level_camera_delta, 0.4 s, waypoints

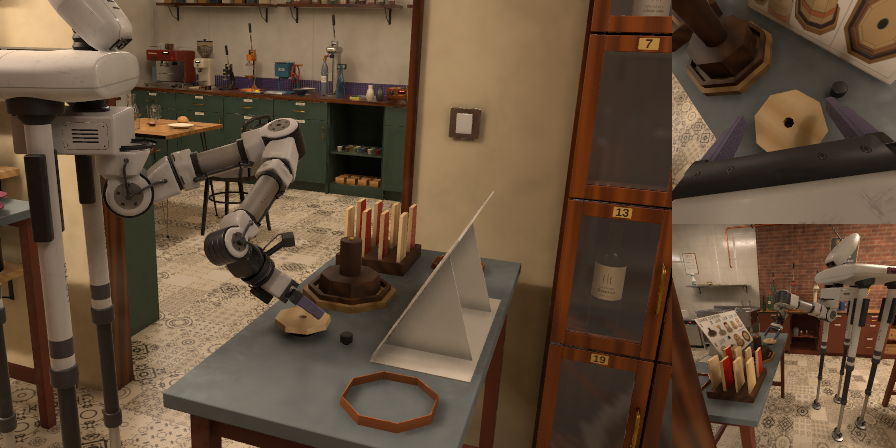R -56 523 1230, 62 67 41, 55 -1 -83, 110. Base. Camera 587, 1 27 96, 100 -3 0

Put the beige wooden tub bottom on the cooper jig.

R501526498499499501500 B500500500
